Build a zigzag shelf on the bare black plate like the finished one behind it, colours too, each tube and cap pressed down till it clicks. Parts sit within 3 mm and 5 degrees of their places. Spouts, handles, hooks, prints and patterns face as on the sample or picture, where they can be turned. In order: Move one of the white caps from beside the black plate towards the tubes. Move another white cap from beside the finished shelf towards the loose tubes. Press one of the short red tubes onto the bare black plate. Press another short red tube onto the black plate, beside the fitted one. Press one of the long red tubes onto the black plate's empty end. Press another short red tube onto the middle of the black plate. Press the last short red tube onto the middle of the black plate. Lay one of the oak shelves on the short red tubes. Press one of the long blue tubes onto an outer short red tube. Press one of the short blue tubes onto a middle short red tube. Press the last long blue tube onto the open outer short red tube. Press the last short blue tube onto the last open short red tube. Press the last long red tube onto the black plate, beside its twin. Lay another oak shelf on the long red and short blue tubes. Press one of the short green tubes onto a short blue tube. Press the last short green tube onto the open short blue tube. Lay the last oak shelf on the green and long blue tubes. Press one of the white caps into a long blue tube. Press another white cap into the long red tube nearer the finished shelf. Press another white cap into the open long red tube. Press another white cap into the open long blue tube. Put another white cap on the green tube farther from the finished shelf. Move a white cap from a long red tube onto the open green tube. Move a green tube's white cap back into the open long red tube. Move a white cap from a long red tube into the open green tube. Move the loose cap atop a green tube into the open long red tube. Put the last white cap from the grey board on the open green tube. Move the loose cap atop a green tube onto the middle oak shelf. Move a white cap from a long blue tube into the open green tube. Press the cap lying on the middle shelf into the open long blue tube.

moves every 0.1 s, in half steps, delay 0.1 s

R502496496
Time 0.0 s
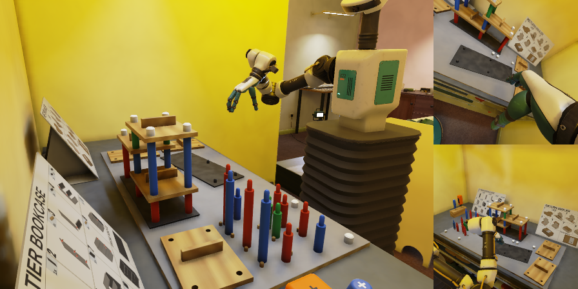C517 R533561562500600500407500464096t515488623i521606624m504606625r487607622l472604602e575553635

hold
Ri501500500r500489501l500498501
Ri502500500m501500500r500458494l502476507
Ri502500500m502500500r502437467l506446496
Rm502500500r503451448l507440468
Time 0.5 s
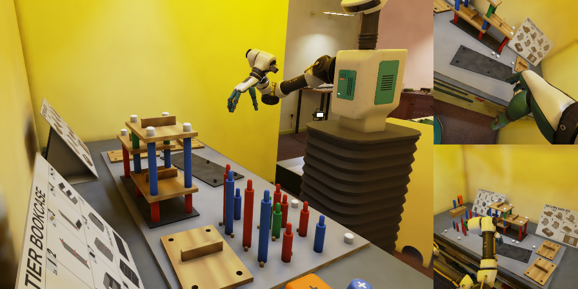C517 R533561562500600500407500464096t515488623i523605624m505606625r487576620l473588608e575553635

Rl505463455
Rl501490465
Rl500500486
Rt500501500i500499500m500499500r500500495l500501494
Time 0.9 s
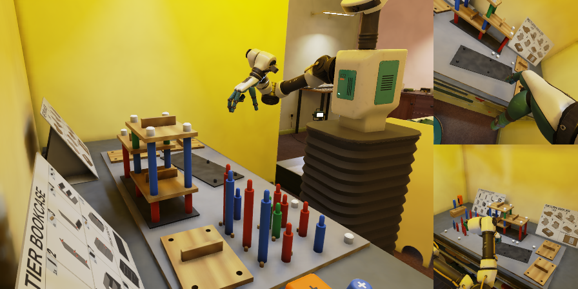C517 R533561562500600500407500464096t515488623i523606624m506606625r490540571l478538564e575553635

Rt500512501i500485501m500488500
R502494496
Rt500514501i501487500m500488500
Rt500512500i501489500m500488500
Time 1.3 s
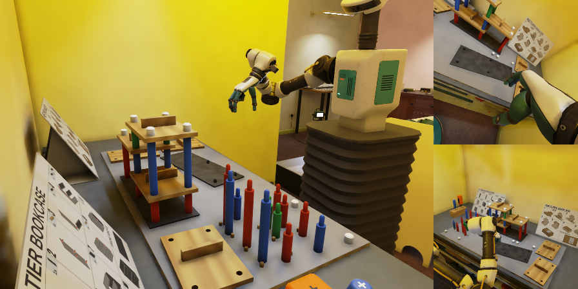C517 R533560562500600500407500464079t515499624i523591625m506595625r490540566l479539560e575553635

Rt500513500i500488500m500488500
R501496498t500512500i500488500m500488500
Rt500511500i500488500m500488500
Rt500510500i500495500m500488500
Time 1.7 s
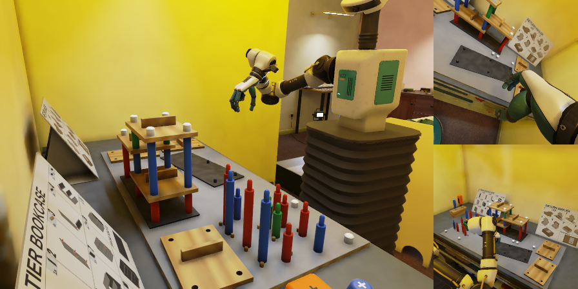C517 R533560562500600500407500464049t515514624i524577625m506580625r490540566l479539560e575553635

R502494496t500509500i500495500m500495500
R502482496t500503500i500497500m500495500e504482505
R502466496t500503500e505468503
R502452496t500505499i499497499m500495499r500500499l500500499e506456501
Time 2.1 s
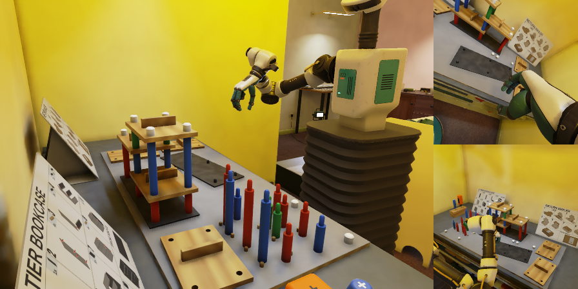C517 R533558562500600500407500464032t515523625i524570625m506571626r490540566l479539560e574552635

R502444496t500501500i500499500m500499500r500501500l501500500e503454499
R502444496e501454498
R502452496e504456502
R500458496e507458504
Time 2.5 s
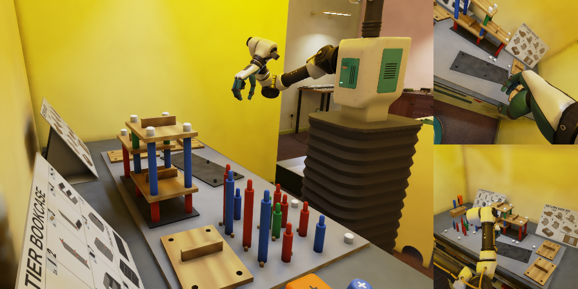C517 R533547562500600500407500464029t515525624i524569625m506569625r490541566l479539560e574544633

R500458496e509456505
R502456496e508454506
R502458496e508454506
R500466496e511456510
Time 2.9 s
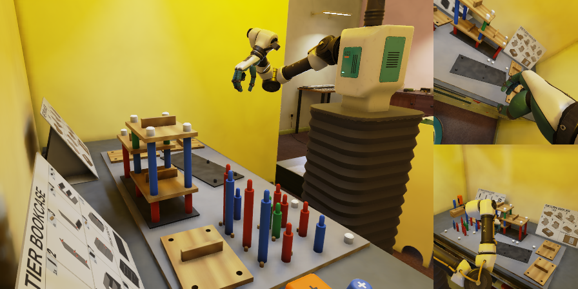C517 R533538562500600500407500464029t515524624i524569625m506569625r490541566l479539560e574535632

R500478496e514464512
Re510480512
hold
R501498498
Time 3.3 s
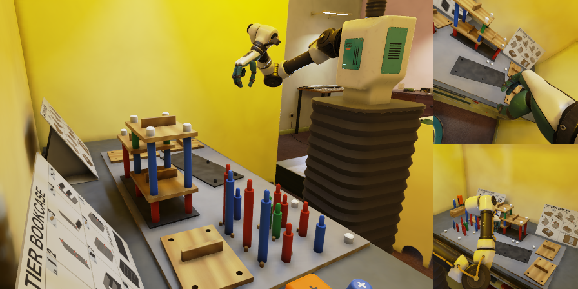C517 R533535562500600500407500464029t515524624i524569625m506569625r490541566l479539560e576529633

hold
hold
B500500503
B499501511
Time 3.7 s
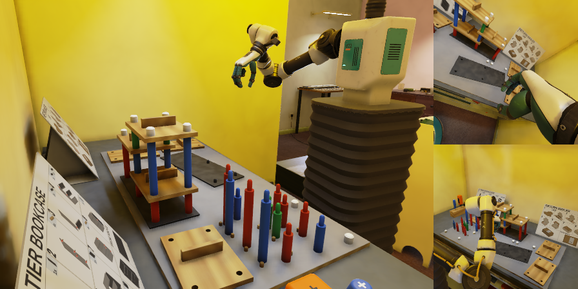C517 R533535562500600500407500464029t515524624i524569625m506569625r490541566l479539560e576529633

B497503524
B496505538
B495506550
B494506559
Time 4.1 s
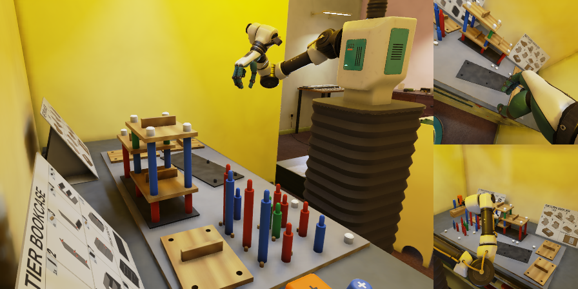C517 R533535551500600499410500456029t515524624i524569625m506569625r490541566l479539560e571530627

B493507567
B493508571
B493508574
B493508574
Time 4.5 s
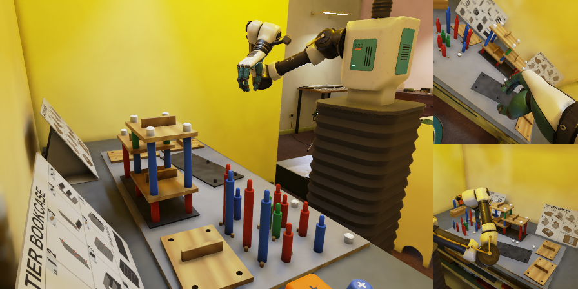C517 R536535526500600500421500439029t515524624i524569625m506569625r490541566l479539560e558530609

B493508571
B493507565
B494506557
B495505547
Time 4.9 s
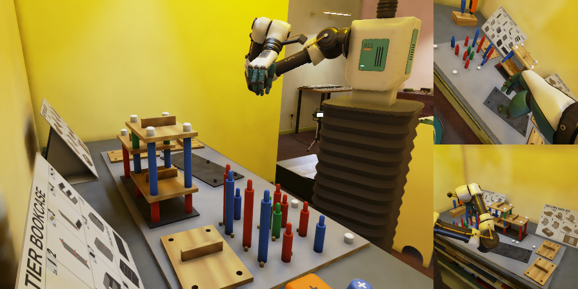C517 R545534501500600500436500424029t515524624i524569625m506569625r490541566l479539560e548530587

B496504535
B498503521
B500501509
hold
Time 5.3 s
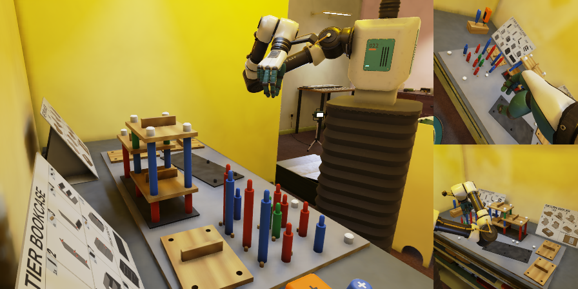C517 R550534492500600500443500418029t515524624i524569625m506569625r490541566l479539560e546529575

hold
hold
hold
hold
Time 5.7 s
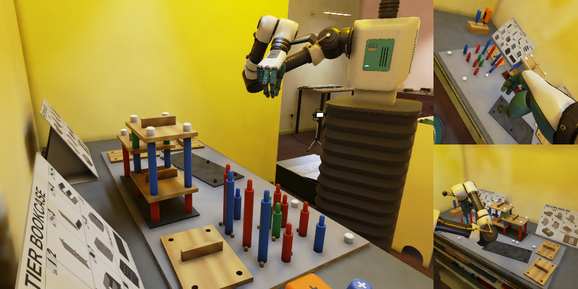C517 R550535492500600500443500418029t515524624i524569625m506569625r490541566l479539560e545529575

hold
R503498495499502497500
R505498491497502494500
R506500485492504489500
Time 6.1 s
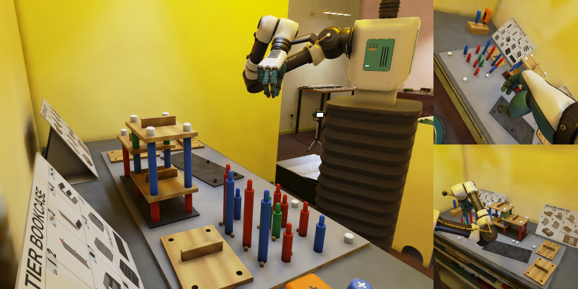C517 R550535491502600499442500418029t515524624i524569625m506569625r490541566l479539560e545530574

R506500480490506485500
R509500475486510479500
R509498471483512473500
R509498466480514469500
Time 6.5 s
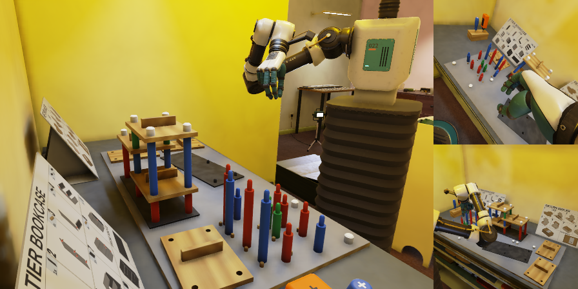C517 R552535487515598490438501421029t515524624i524569625m506569625r490541566l479539560e546531575

R509496462477516466500
R506494458477520458500
R503490456473524452500
R497488453472528447500
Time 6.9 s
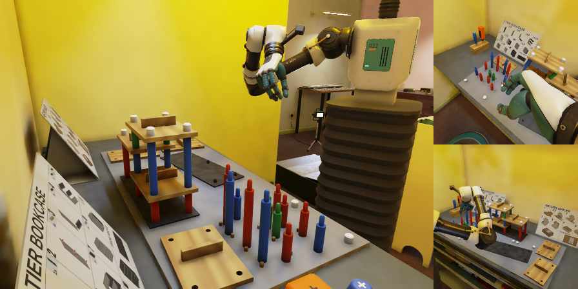C517 R554534478539588471430508430029t515524624i524569625m506569625r490541566l479539560e547533575

R488484453472532442500
R479482455470534437500
R468480458467538433500
R455480461468544427500
